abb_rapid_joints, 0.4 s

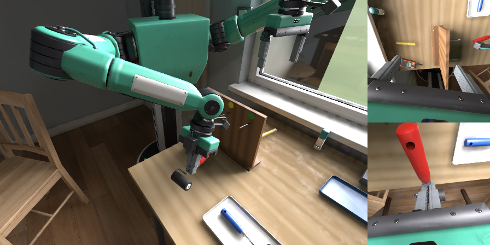R joints 107 21 -117 100 -93 82 -35, 599 -117 130, 18 -31 -93, 92 38 5, 4. L joints 127 41 -102 102 119 -97 60, 528 192 394, 0 0 -100, 0 -100 0, 110. Torso joints 555. Camera 953 -264 585, -76 27 -59, 36 93 -3
T_ROB_R: MoveAbsJ [106.7,20.8,-117.0,99.7,-92.6,82.1,-35.3], vmax, fine, tool0;
T_ROB_R: g_MoveTo 3.8;
T_ROB_L: MoveAbsJ [126.7,41.2,-101.6,102.0,119.2,-97.1,59.9], vmax, fine, tool0;
T_ROB_L: g_MoveTo 110.0;
Set_torso [554.8];

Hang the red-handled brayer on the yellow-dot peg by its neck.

T_ROB_R: MoveAbsJ [104.7,33.3,-105.7,107.4,-79.0,70.4,-38.4], vmax, fine, tool0;
T_ROB_R: g_MoveTo 0.0;
T_ROB_L: MoveAbsJ [126.6,41.1,-101.7,101.9,119.2,-97.1,59.9], vmax, fine, tool0;
